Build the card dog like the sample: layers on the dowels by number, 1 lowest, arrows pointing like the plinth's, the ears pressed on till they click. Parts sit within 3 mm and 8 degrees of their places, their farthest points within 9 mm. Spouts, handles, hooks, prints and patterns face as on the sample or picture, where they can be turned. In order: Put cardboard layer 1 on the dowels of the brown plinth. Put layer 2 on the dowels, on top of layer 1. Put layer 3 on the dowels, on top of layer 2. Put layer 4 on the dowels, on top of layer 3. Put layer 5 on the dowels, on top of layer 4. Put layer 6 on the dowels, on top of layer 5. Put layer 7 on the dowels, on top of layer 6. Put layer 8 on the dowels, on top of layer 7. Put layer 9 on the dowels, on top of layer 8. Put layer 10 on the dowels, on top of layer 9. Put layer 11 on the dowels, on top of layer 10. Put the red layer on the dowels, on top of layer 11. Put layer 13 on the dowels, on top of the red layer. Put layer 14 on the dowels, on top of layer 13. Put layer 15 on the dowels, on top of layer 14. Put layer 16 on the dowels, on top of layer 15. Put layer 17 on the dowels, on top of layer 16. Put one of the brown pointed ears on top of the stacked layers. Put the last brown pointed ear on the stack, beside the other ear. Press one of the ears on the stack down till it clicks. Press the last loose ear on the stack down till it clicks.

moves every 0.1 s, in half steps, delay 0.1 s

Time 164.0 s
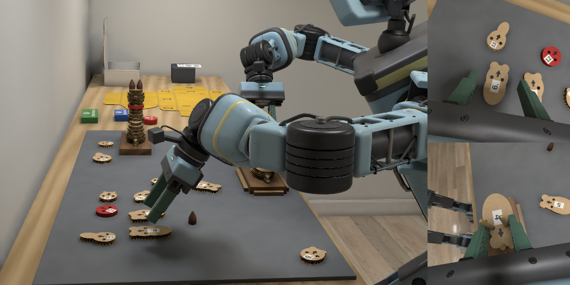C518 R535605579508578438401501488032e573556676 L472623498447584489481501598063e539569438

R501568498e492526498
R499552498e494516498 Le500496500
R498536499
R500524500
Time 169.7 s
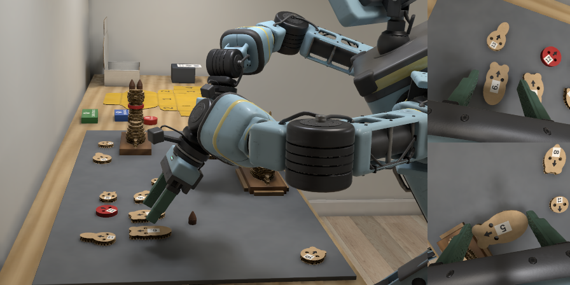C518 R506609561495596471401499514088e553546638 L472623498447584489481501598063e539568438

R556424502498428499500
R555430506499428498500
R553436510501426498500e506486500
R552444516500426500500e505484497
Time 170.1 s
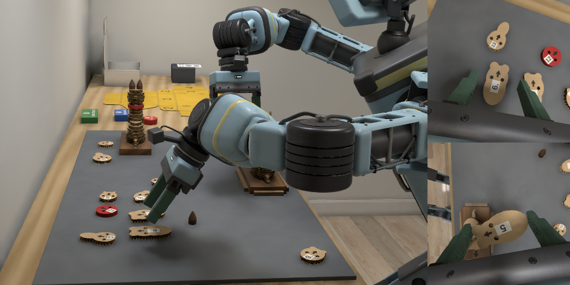C518 R518593561512595472408500461088e554544641 L472623498447584489481501598063e539568438

R550454521498426499500
R548462529499426498500
R545476539501426498500
R542486542502426501500
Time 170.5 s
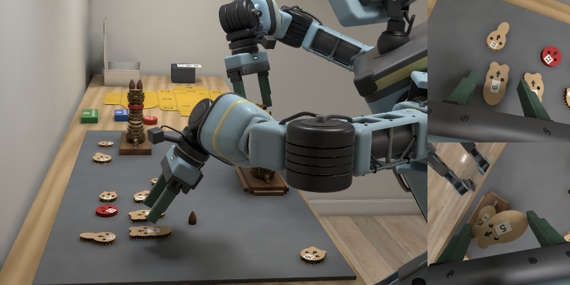C518 R529583567526595482443499418088e555542641 L472623498447584489481501598063e539568438

R539496545500430500500e504506516
R533504543500438500500e504504516
R520512531500458500500
R510518516502478501500
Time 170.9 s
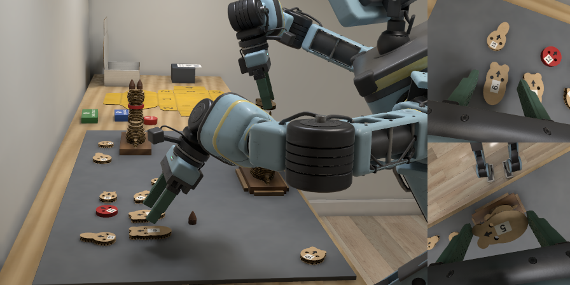C518 R536583576531595496489499401088e556543644 L472623498447584489481501598063e539568438

R505514506
R502506501500498500500
hold
hold
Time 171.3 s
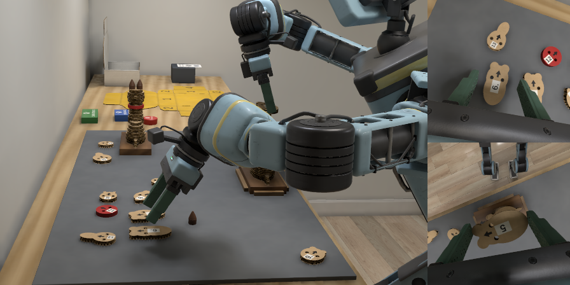C518 R537585577531595498495500400088e555545645 L472623498447584489481501598063e539568438

R500506500
R500514500
R500518500
R500514500
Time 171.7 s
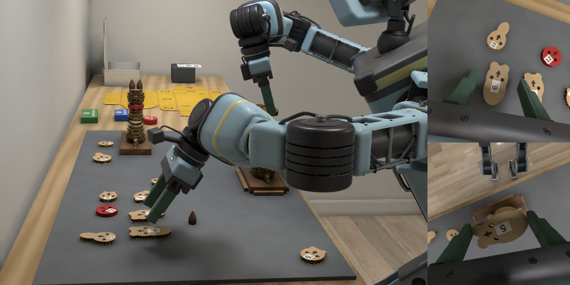C518 R537587577531595498495500400088e555546646 L472623498447584489481501598063e539568438

R500508500
hold
hold
R498508499
R498514499
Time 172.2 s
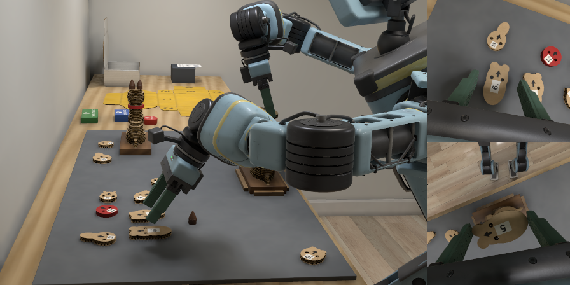C518 R537588577531595498495500400088e555547646 L472623498447584489481501598063e539568438

R500516500
R500516500500500500510
R500510500500500500506
hold
